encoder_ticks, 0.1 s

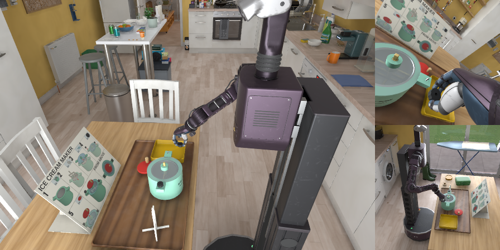R joints -3 61 -37 124 7 -62 73, 364 -263 194, 0 0 -100, 98 -22 0, 20, tips 12 23 104, 20 56 105, 5 55 105, -9 36 47, -18 35 43. Torso joints 850. Base. Camera 164 676 956, 14 -82 -56, -99 -16 -2
2009,2745,1633,3454,2127,1337,2880,20,12,23,104,20,56,105,5,55,105,-9,36,47,-18,35,43,850,0,0,2048

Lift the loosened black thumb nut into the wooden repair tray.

1990,2661,1628,3381,2050,1313,2927,5,12,34,101,19,51,104,5,50,103,-9,36,47,-18,35,43,850,0,0,2048
